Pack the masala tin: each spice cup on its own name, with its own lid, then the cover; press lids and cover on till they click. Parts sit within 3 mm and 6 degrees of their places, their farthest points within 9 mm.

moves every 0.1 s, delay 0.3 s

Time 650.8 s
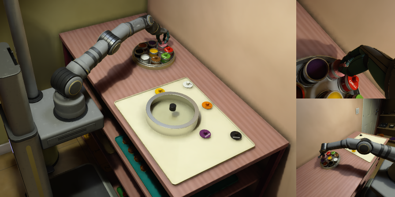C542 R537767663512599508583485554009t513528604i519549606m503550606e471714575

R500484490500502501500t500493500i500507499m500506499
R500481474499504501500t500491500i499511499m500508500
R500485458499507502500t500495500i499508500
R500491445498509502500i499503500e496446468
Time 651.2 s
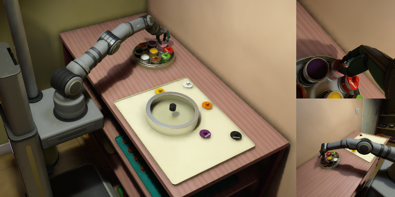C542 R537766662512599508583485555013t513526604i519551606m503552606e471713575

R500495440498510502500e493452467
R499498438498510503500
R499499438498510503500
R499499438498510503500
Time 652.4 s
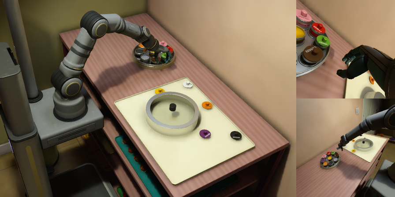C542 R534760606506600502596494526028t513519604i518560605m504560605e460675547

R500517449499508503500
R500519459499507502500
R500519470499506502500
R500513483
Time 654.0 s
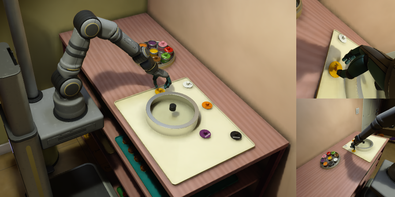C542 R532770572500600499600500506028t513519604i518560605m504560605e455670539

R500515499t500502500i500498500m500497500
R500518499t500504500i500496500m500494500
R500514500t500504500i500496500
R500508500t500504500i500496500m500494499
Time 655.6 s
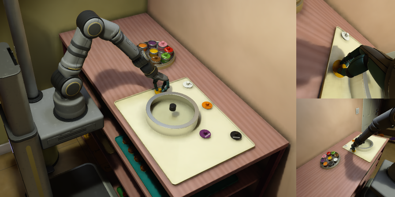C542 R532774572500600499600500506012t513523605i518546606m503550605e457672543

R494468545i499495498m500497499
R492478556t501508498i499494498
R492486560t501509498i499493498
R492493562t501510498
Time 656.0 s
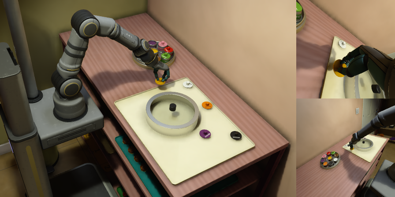C542 R532762579500600499600500506009t513526604i518547606m503548605e453670539

R493497562t501511497i499492497m501496499
R493499562e516520530
R493500562m500496498e515524531
R493501562t501512497
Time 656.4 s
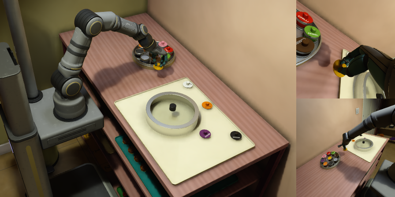C542 R530757601500600499600500506009t513526605i518546606m503548605e456672545

R492502562
R492503560
R493505557
R494506547
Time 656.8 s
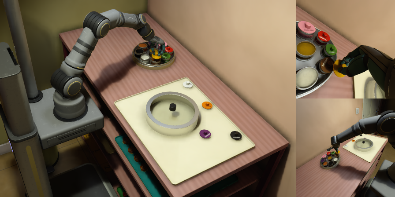C542 R528757624500600499600500506008t513526605i518546606m503547605e461681557

R496506536
R498503521
hold
Rt501508498i500494498m501498499
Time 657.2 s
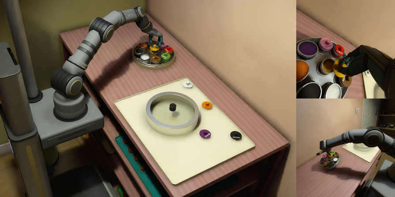C542 R526759644500600499600501506008t513526605i518546606m503548605e464695570

R501499499
hold
Rm500497499
hold
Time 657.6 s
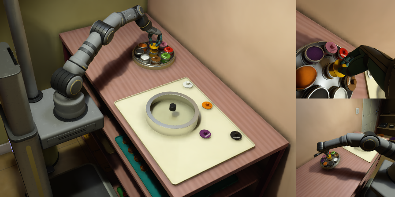C542 R525760647500600499600500507009t513526605i518546606m503548605e464701574

hold
R500499498
hold
hold
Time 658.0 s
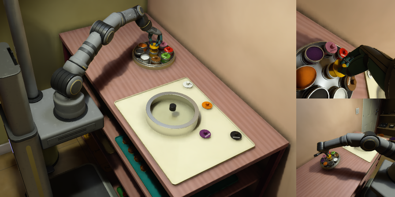C542 R526760647500600499600500507009t513526605i518546606m503548605e464700574

hold
R501507500
R502514501
R502516501
R501514500
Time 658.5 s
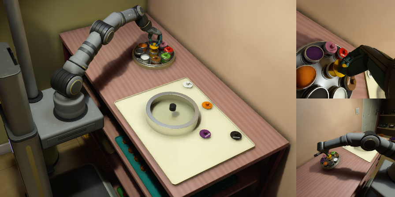C542 R525760647500600499600500507009t513526605i518546606m503548605e464700574

R500512499
R500512499
R501512499
R501514499
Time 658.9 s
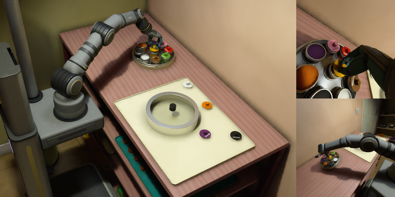C542 R526765648500600499600500506009t513526605i518546606m503548605e465702575

R501515499t501510497m500497499
Rt501511497i499493497
R501509499t501512497
R500503499
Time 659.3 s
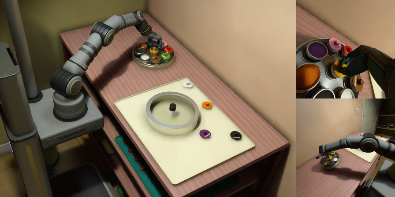C542 R526767648501600500600499507008t513525605i518546606m503548605e465703575

R501499499
R501495499m501496498
R501494499
Rt501510497m500497498
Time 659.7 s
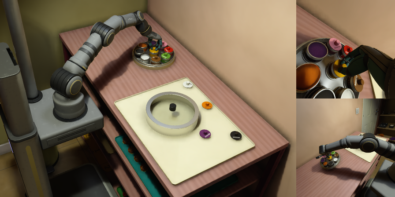C542 R526767648500600500600500507008t513526605i518546605m503548605e465703575

Rt501508498i499495498m500497499
hold
Ri499494498
hold
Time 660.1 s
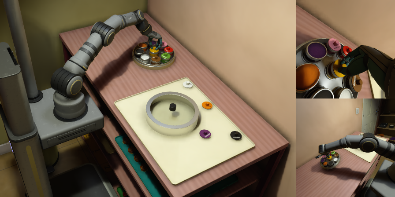C542 R526766648500600499600500507008t513526605i518546605m504548605e465702575

hold
R500502499
R500504499t500506498i500495498m500498499
R500504499t500502500i500498500m500499500
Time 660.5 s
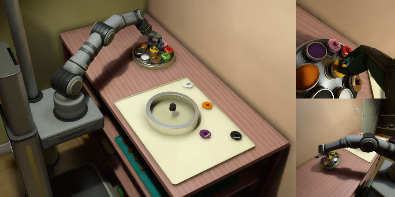C542 R526766648500600499600500507009t513526605i518546606m503548606e465702575

R501503499t500499500i500501500m500501500
Rt500499500i500502500m500502500
R501500498500501500500t500499500i500503500m500503500
R501491497t500498500i500503500m500503500
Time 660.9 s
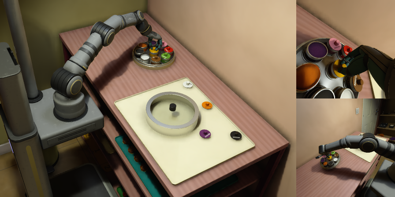C542 R526767648500600499600500507009t513525605i518546606m503548606e465703575

R503481492500501500500t500495500i500508500m500507500
R510479476501503500500t500492500i499512500m500509500
R517486459502506500500t500494500
R523493446503508499500t500498500i500505500e505464468
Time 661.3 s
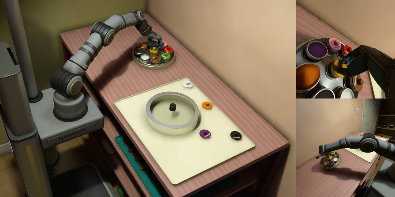C542 R526766647500600499600500506014t513523605i518549606m503551606e465702575

R525497441503508499500t500501500
R525499439502508499500
R525499439502508500500
R525499440502508500500
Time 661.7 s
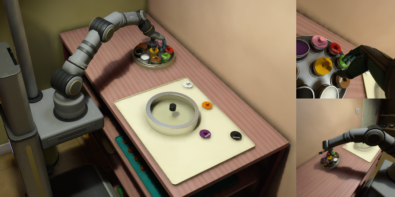C542 R531761635501600502600499500030t512517605i517560606m503559606e465692567

R526500440502509499500
R525500440502509499500
R525500440502509499500
R525499440502508499500
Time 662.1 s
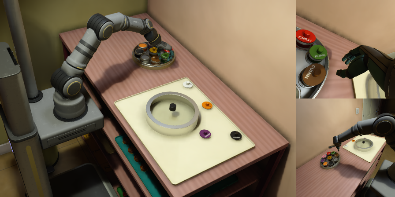C542 R539761613502600505599498490029t513518605i518560606m503560606e465683556

R525500440502508499500
R525500440502508499500
R526500440502509498500
R525500440502509498500
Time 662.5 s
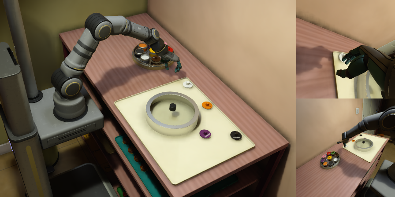C542 R547761592504600507598497479029t513518605i518560606m503560606e464678548

R525500440502508498500
R525500440502508499500
R525499441502508499500
R525499441502508498500
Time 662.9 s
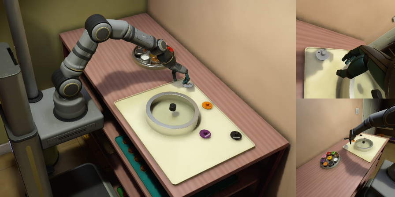C542 R556761570507599509595496469029t513518605i518560606m503560606e465676542

R525499440502508498500e513505479
R525500440501508498500e514506478
R525500440501509498500
R525501441502509498500
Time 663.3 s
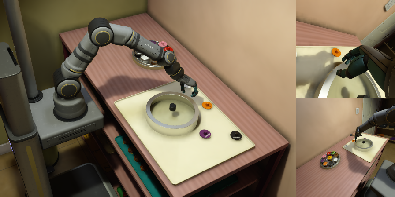C542 R564760548510599511591495460029t513518605i518560606m503560606e468676536

R525504441502508498500
R524508443502508498500
R522513448501507498500
R516519461501506498500
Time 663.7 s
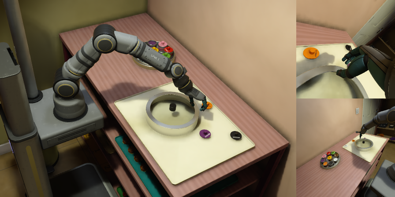C542 R572761526513598512586494450029t513518605i518560606m503560606e473679528

R510522475501504498500
R505516488
hold
hold
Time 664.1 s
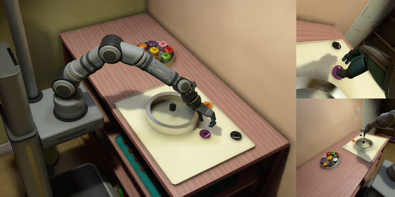C542 R579765507517598512581494442029t513518605i518560606m503560606e479685521

hold
hold
R500500500
hold
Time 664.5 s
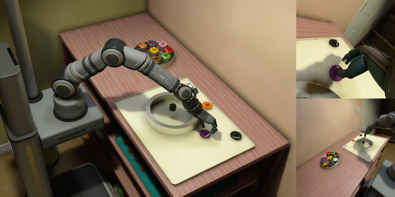C542 R581769504518598513580493441029t513518605i518560606m503560606e481688520

R500501501
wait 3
R498508500
R497515500499501501500t500505500i500495500m500496500
R497518500t500507500i500493500m500494500
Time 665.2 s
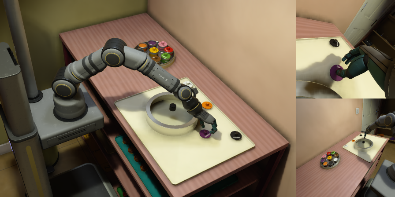C542 R581769504518598513580493441029t513518605i518560606m503560606e482688520

R499514500t500507500i500493500m500494500
R500508500500500500500t500506499i500493499m500494499
Rt500506499i500493499m500494499
Rt500506500i500494500m500494500
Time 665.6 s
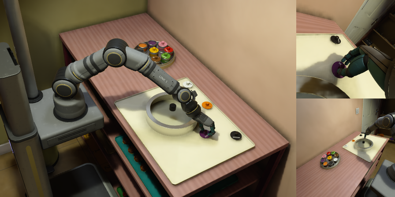C542 R580774504517598512580493440020t513523605i518555606m503555606e483689522

Rt500501500i499500500
Rt500503499i499498499m500500499
R500502500t501508498i499495498m500499499
Rt501512496i500492497m500498498
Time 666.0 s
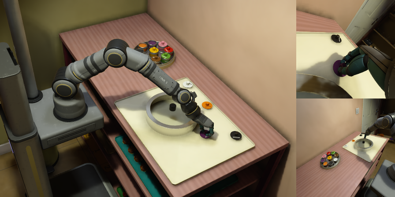C542 R580775504517598512580493440011t513526605i518549606m503550606e484690522

R500500500
R500492500t501511496i500491497m501496498
R500480500m501496499
R499464503500499500500
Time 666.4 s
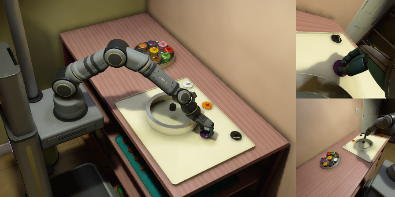C542 R580775504517598512580493440009t513528604i518549605m503550605e484690522

R496455510500497500500
R490459526500495500500
R483470543500493500500e477478508
R479483555500491500500
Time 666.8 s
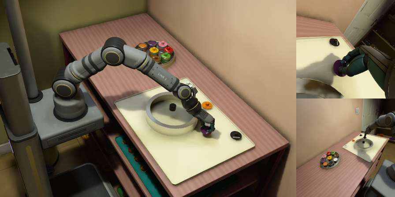C542 R579767505517598512580493441008t513528604i519548605m504550605e481687521

R477492560500491500500
R476497561500491500500
R476499561500491500500
R476500561500490501500
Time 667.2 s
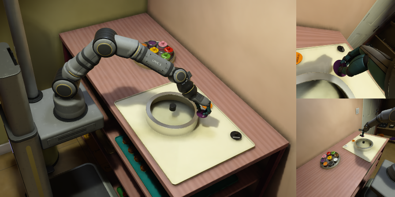C542 R574757520517598513585493448008t513527604i519548605m504550605e473679524

R476500561501490501500
R476500560501490501500
R476500560500491500500
R477500561500491500500
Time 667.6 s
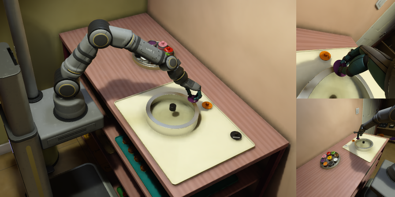C542 R566757543515598515591493459008t513527604i519548605m504550605e467675532

R477500561500490500500
R477500561501490500500e495501512
R476500560500490500500
R476500561500491501500
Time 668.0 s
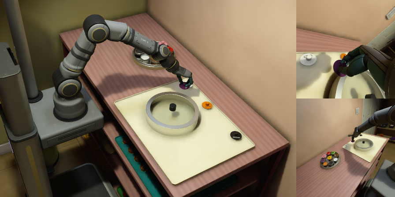C542 R558757565513598517595493470008t513527604i519548605m504550605e463674538

R476500561500491501500
R476500561501490500500
R477499560501490500500
R477499560500490500500
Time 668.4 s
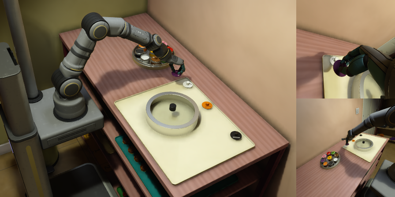C542 R550757588510598518598493481008t513527604i519548605m504550605e462675543

R477500560500491500500
R476500560500491500500
R476500560501490500500
R477499560501490500500
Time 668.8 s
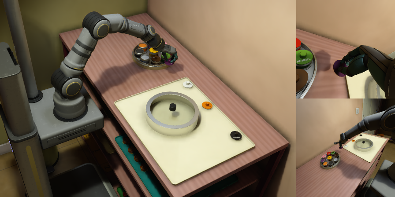C542 R542757610508598519600493493008t513527604i519548605m504550605e462677550

R477499561501490500500
R477500560500491500500e505526526
R476501560500491500500e505530527
R477501558501491500500
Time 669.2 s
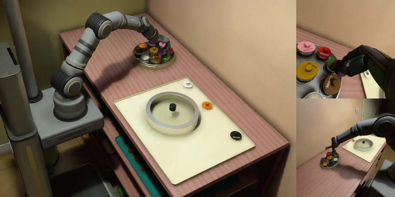C542 R534757633506598520600493505008t513527604i519548605m504550605e463683559

R479503555501491500500
R483506546501492500500
R488508534501494500500
R493505519
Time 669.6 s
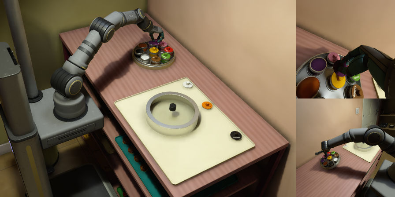C542 R526757655503598521598493517008t513527604i519548605m504550605e465694569

hold
Rt502511497i499493498m500495498
R501499499
hold
